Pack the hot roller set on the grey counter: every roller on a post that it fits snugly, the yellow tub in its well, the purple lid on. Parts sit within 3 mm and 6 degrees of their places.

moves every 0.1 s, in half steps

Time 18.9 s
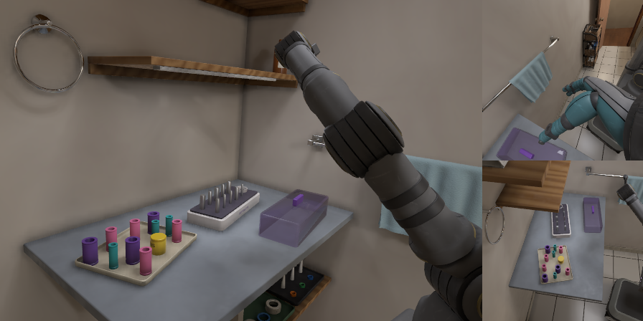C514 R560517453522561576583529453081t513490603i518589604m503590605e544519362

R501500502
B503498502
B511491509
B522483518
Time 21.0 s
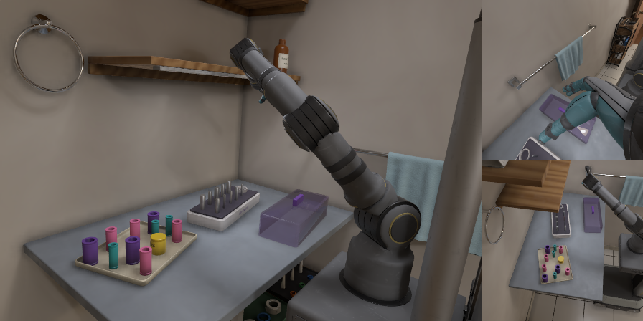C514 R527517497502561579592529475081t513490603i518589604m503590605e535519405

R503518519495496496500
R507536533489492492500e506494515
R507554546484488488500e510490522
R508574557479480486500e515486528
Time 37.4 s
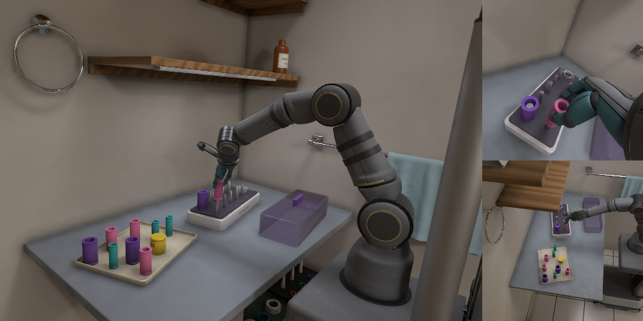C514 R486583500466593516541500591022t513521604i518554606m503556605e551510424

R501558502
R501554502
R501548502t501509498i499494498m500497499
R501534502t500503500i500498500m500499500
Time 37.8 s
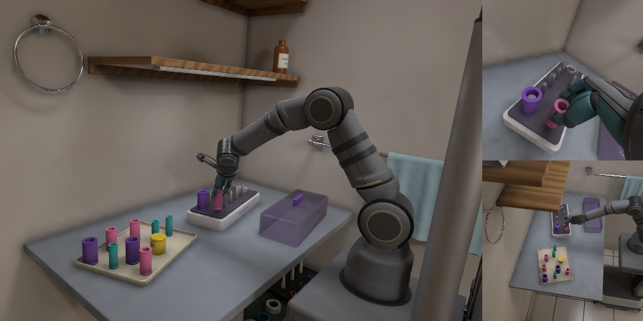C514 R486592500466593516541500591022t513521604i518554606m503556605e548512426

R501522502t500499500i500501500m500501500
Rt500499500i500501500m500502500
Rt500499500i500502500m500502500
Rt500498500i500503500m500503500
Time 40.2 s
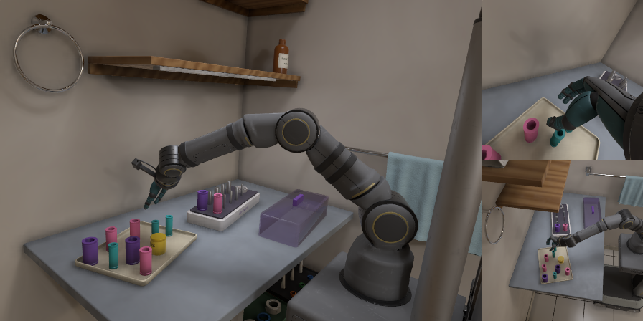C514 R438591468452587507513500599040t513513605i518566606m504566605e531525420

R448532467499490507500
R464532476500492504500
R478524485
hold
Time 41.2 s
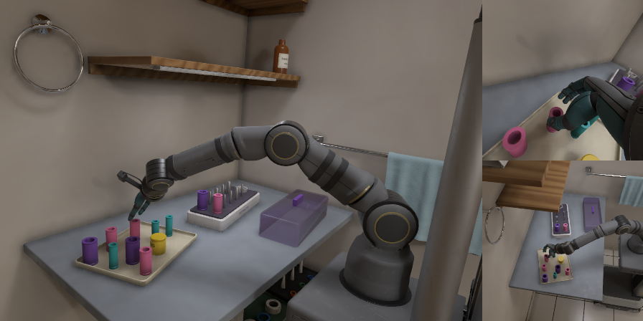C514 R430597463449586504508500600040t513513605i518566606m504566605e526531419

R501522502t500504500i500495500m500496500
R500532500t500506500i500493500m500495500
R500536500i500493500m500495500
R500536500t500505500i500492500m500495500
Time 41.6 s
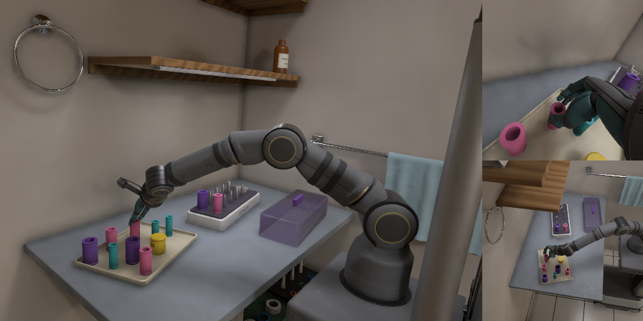C514 R430602463449586504508500600029t513518605i518559606m504561605e525533418

R503530501t500505500i500492500m500495500
R503520501t500505500i500492499m500495500
Rt500500499i499497499m500495500
Rt500504499i499495499m500499500
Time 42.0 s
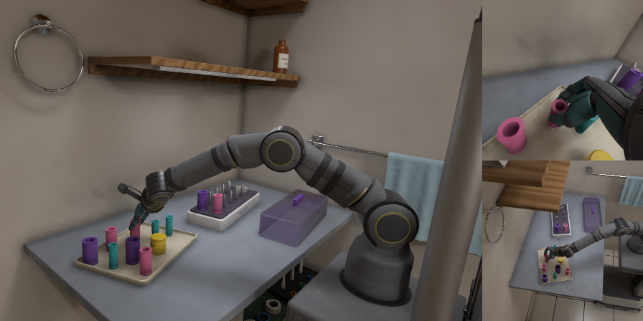C514 R430605463449586504508500600024t513519605i518554606m504556606e524534418

Rt500509498i499493498m500499499
Rt500514497i500491497m500498498
Rt500514497i499490497
R501490502
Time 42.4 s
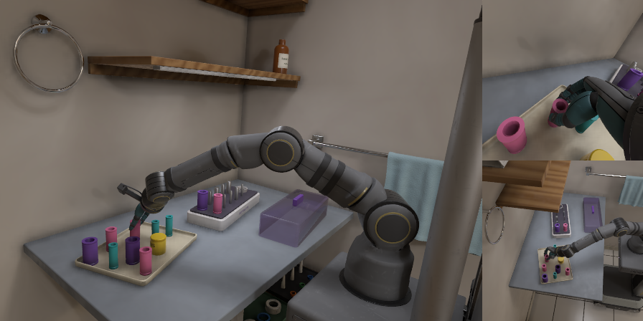C514 R430605462449586504507500600022t513520605i518553606m504556605e524534418

R501470502t500512497
R508442511500502500500
R518414524500504500500
R536404544500508500500e538450520
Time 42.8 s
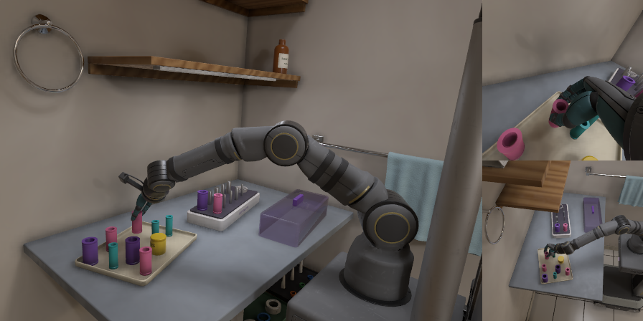C514 R431596464449586505509500600022t512520604i517553606m503556605e526531419

R554406566500514500500
R569416585500518500500
R578428597500520500500
R581440602500520500500
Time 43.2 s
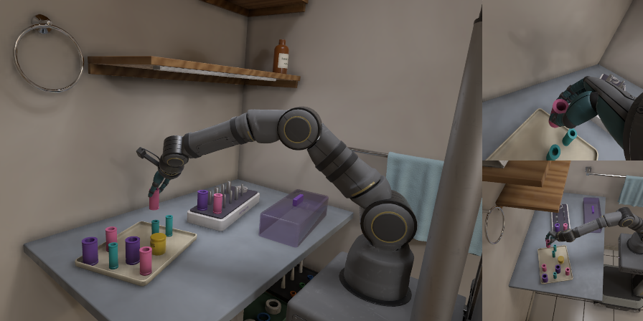C514 R441583477450586509518500598022t512520604i517553606m503556605e533523422

R584452607500522500500
R584458609500522500500
R587464610500522500500
R587468610500524500500
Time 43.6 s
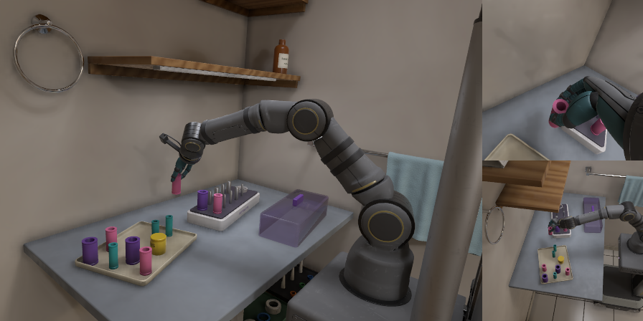C514 R454576495451586515529500596022t512520604i517553606m503556605e539519426

R587474610500524500500
R588478611500524500500
R589484613500522500500
R588488611500522500500
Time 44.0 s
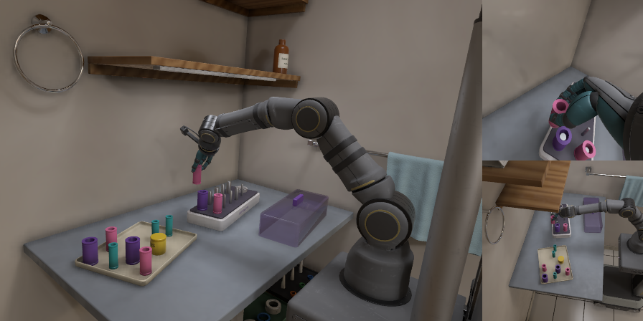C514 R468573513453586521541500591022t512520604i517553606m503556605e543518431

R585492611500522500500e518512545
R582498604500522500500
R575504596500520500500
R565512581502518499500
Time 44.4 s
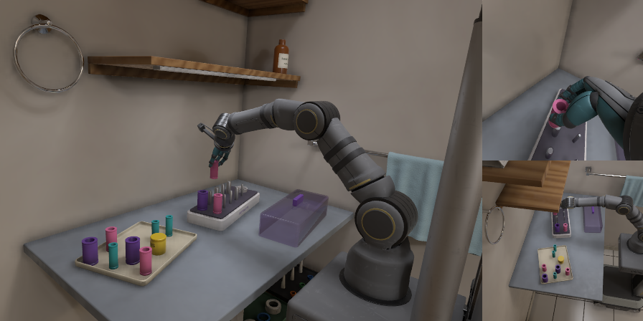C514 R481573529456586526552500586022t512520604i517553606m503556605e545520438

R555516568502514499500
R542522552500512500500
R530526538500508500500
R517522523
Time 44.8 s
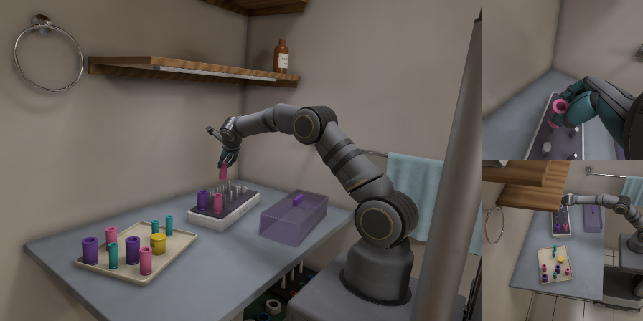C514 R488576537458586529557500582022t512520604i517553606m503556605e545523442

R508514511
hold
hold
hold
R500514504496500500500
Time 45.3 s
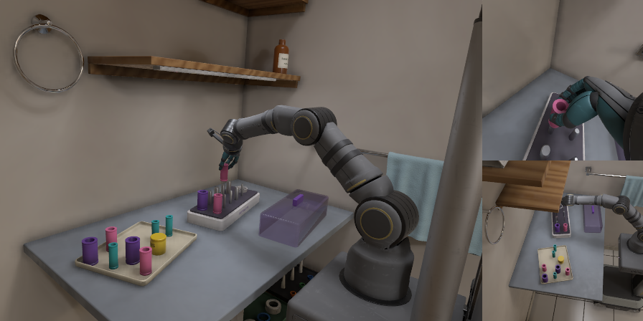C514 R488578538458586529557500582022t512520604i517553606m503556605e545524443

R499528510491500500500t502512497
R500542512491500500500
R499548507493500499500
R501554502
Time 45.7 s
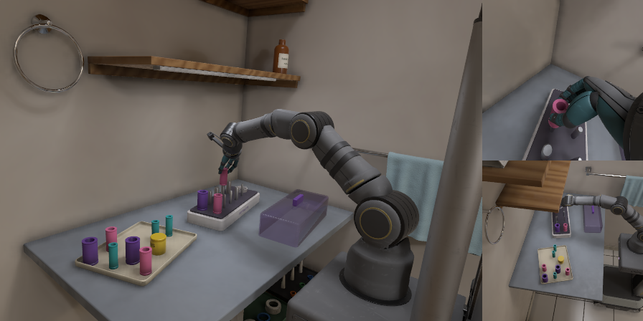C514 R488583540458587526557503582022t512520604i517553606m503556605e545527446

R502558499
R503556501
R501546502t501509498i500493498m500498500
R501532502t500503500i500498500m500499500
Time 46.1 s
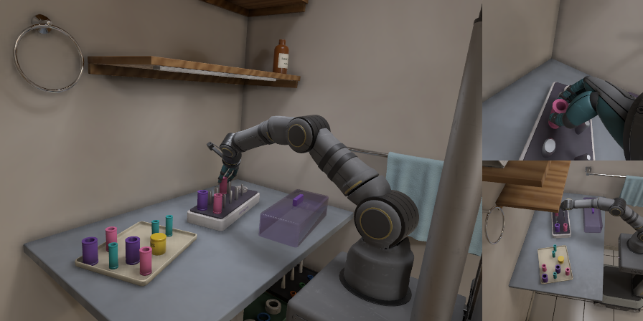C514 R488592540458587525557504582022t513520604i517553606m503556605e543529447

R500520500t499500500i500501500m500501500
R501512502t500499500i500501500m500502500
Rt500499500i500502500m500503500
Rt500498500i500503500m500503500
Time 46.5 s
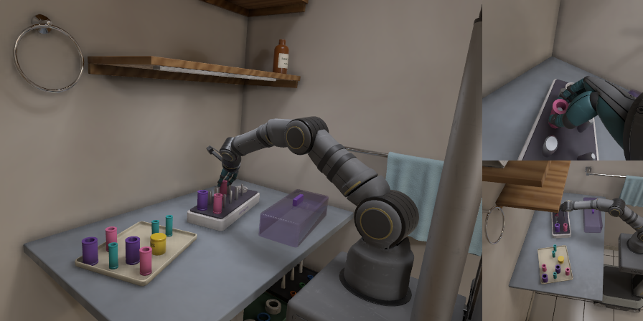C514 R488595540458587525557504582026t512518605i518555606m503558605e542530447

Rt500495500i500507500m500506500
Rt500495499i500509499m500504500
Rt500497500i500506499
Rt500501500m500501500
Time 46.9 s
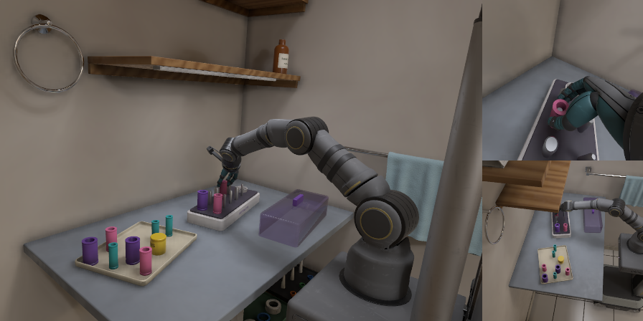C514 R488595540458587525557504582037t512513604i518563605m503563605e542531447

R499486498
R498466496
R488446479500496500500t501503500i500499500
R472436449500490500500t501507499i500496500m500498500
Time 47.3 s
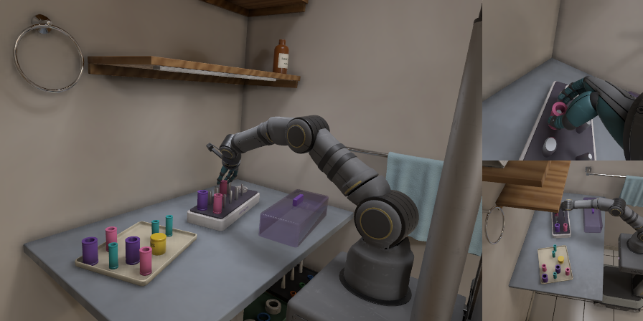C514 R488591539458587525557504582036t512516605i518564605m503564605e543529446

R454440416502484499500t500502500i500499500m500499500
R440454389502480499500t500499500m500499500e508446443
R432472375502478499500i500501500
R428488368501476497500
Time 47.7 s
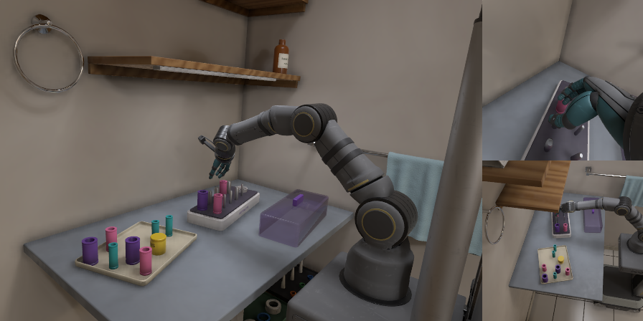C514 R480583524456587522549502587033t513517604i518562605m503563605e544521438

R425500368501476497500
R424510366501476497500
R425516368502476499500
R428524368500476500500
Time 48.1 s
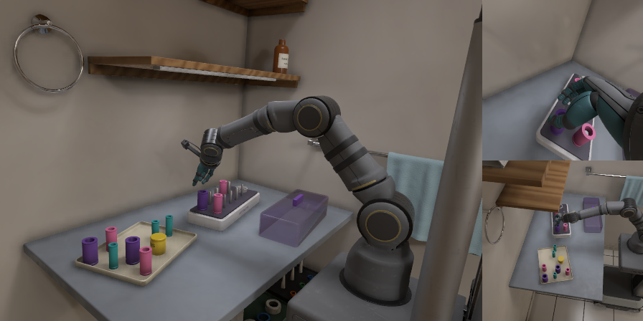C514 R468584502455588517537501593034t513517604i518562605m503563605e543517429

R432528375500476500500
R438534386500478500500
R445540400502482499500
R453542418502484499500
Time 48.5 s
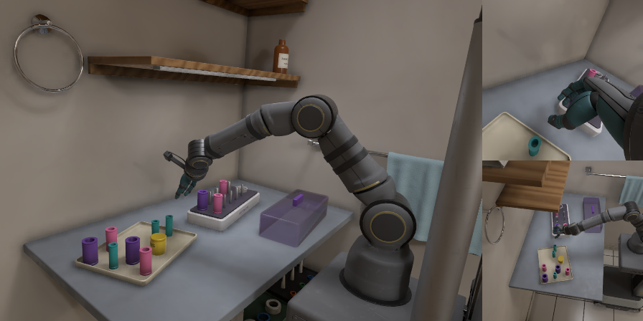C514 R457588483453587512526500597034t513517604i518562605m503563605e540516422

R464542438
R477540458500492500500
R487534475
hold
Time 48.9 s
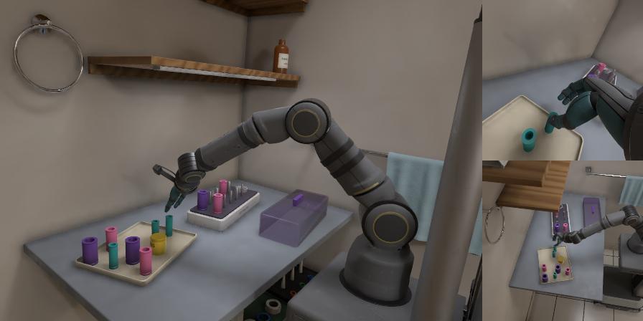C514 R452595475453588510521500598034t513517604i518562605m503563605e536519419

R498510496
hold
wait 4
R502498504
hold
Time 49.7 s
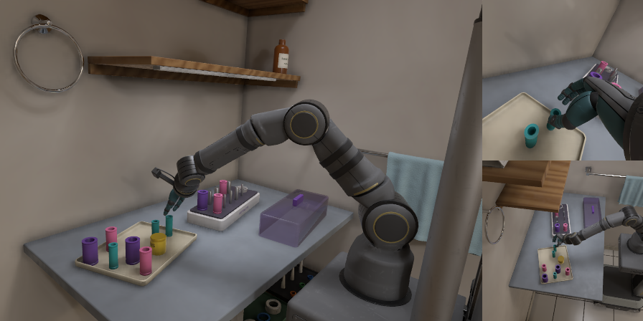C514 R452596474453588510520500598034t513517604i518562605m503563605e536519419

hold
R503510501
R503522501t500503500i500498500m500498500
R501534502t500505500i500495500m500495500e490512508
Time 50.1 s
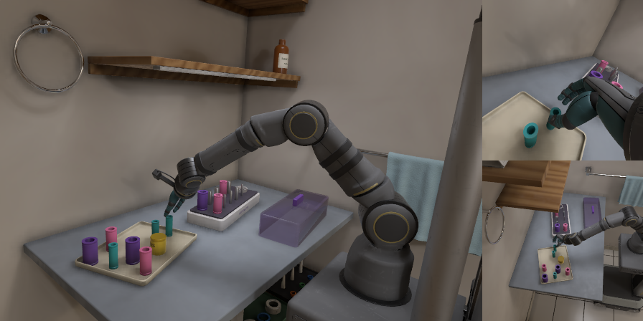C514 R452598474453588510520500598031t513518604i518561605m503562605e535520419

R501536502
R500536500t500504500i500495500m500495500
R500532500t500504500i500495500m500495500
Rt500504500i500495500m500495500
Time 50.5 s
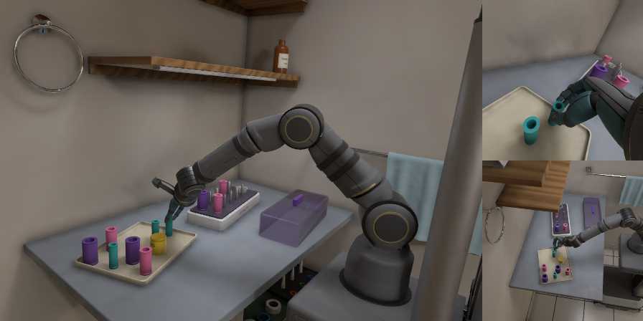C514 R452604474453588510520500598020t513523604i518555605m503555605e534522420

R501512502t500504500i500495500m500495500
Rt500499500i501500500m500495500
Rt500503499i500498499m500500499
Rt500508498i500496499m500500499
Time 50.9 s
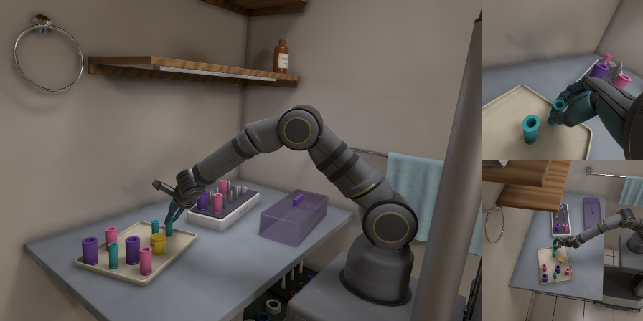C514 R452605474453588510520500598018t513523604i518553605m503553605e533522420

Rt500510497i499495498m500500499
Rm500498500
R501496502i499494498m500497499
R501482502
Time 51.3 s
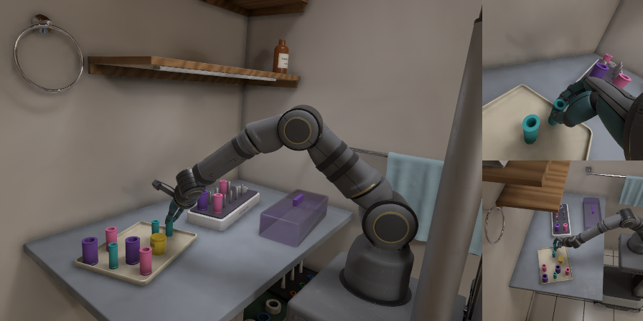C514 R452605474453588510520500598016t513525604i517553605m503553605e533522420

R504462503i500494499
R513440511
R526426522
R545416541
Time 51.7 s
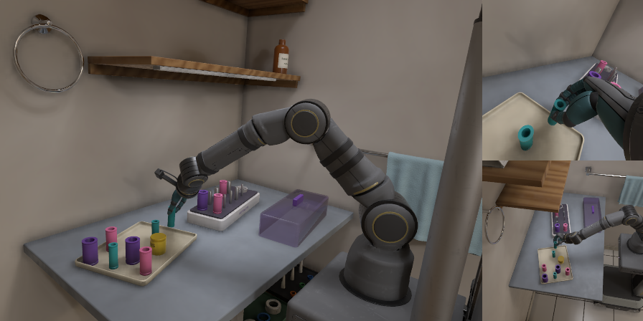C514 R454596476453588510520500598016t513525604i518553605m503553605e537519420

R561412558
R577414570500502500500
R583418578
R589426579
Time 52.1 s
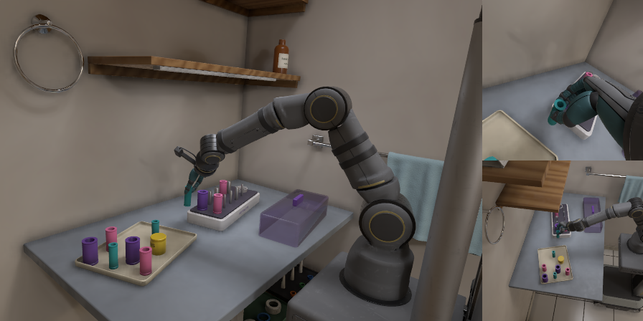C514 R466582487453588510521500598016t513525604i518553605m503553605e547511422

R591434583499502498500
R591442583
R591450583500502500500
R586466578500502500500
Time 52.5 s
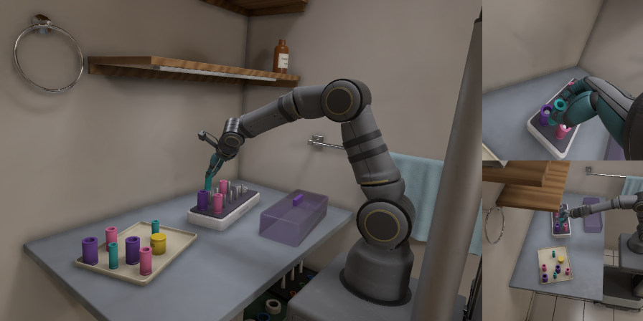C514 R480573500453588510522500598016t513525604i518553605m503553605e556507423

R580482572
R565502560500502500500
R551520547
R533532532
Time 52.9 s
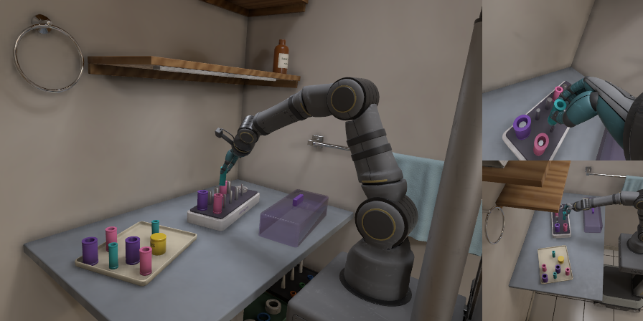C514 R490573509453588511522500597016t513525604i518553605m503553605e560506425

R519536519
R509526509
hold
hold
